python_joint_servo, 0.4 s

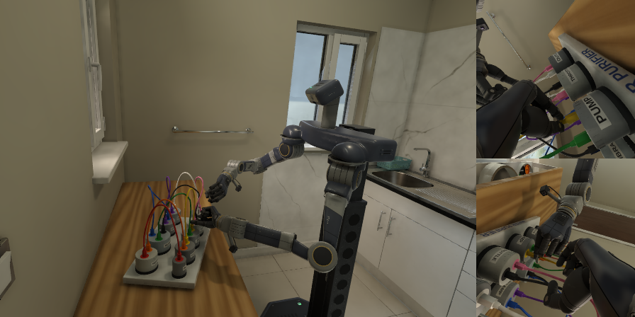R joints 67 57 -92 113 63 -32 -77, 532 -110 1011, 88 8 -47, -9 100 0, 15, tips 17 26 106, 17 69 108, 6 44 74, -10 40 66, -21 39 60. L joints 37 39 -78 81 103 -26 -152, 589 -38 947, 90 -39 -19, 40 91 3, 0, tips 10 -31 127, 18 -46 124, 7 -44 68, -10 -41 60, -22 -40 54. Torso joints 601. Base. Camera 721 983 1504, -28 -93 -26, -96 27 6
right.servo_j([1.173, 0.998, -1.605, 1.965, 1.099, -0.564, -1.344])
right.gripper.move(0.015)
right.move_thumb(0.017, 0.026, 0.106)
right.move_index(0.017, 0.069, 0.108)
right.move_middle(0.006, 0.044, 0.074)
right.move_ring(-0.010, 0.040, 0.066)
right.move_little(-0.021, 0.039, 0.060)
left.servo_j([0.651, 0.684, -1.353, 1.419, 1.799, -0.448, -2.648])
left.gripper.move(0.000)
left.move_thumb(0.010, -0.031, 0.127)
left.move_index(0.018, -0.046, 0.124)
left.move_middle(0.007, -0.044, 0.068)
left.move_ring(-0.010, -0.041, 0.060)
left.move_little(-0.022, -0.040, 0.054)
torso.move(0.601)
base.move(0.000, 0.000, 0.000)

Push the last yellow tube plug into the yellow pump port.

right.servo_j([1.175, 0.997, -1.605, 1.968, 1.096, -0.565, -1.341])
right.move_thumb(0.017, 0.025, 0.107)
right.move_index(0.017, 0.068, 0.107)
right.move_middle(0.006, 0.043, 0.074)
right.move_ring(-0.010, 0.041, 0.065)
left.servo_j([0.653, 0.684, -1.353, 1.423, 1.791, -0.449, -2.637])
left.move_thumb(0.017, -0.062, 0.117)
left.move_index(0.021, -0.030, 0.116)
left.move_middle(0.007, -0.044, 0.066)
left.move_ring(-0.010, -0.042, 0.058)
left.move_little(-0.021, -0.040, 0.054)
